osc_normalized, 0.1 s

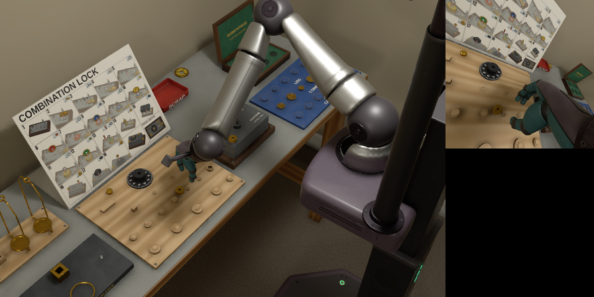R 488 161 65, 0 -1 -100, 89 -46 0, 35, tips 15 22 125, 23 71 125, 6 72 125, -10 41 66, -21 39 59. Base. Camera -231 985 1272, 41 -57 -71, -81 -59 0

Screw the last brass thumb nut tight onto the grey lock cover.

[0.004, 0.031, -0.013, 0.006, 0.001, 0.200, 0.27, 0.000, 0.000, 0.000, 0.000, 0.000, 0.000, 0.000, 0.000, 0.000, 0.000, 0.000, 0.000, 0.000, 0.000, 0.000, 0.000, 0.000, 0.000]
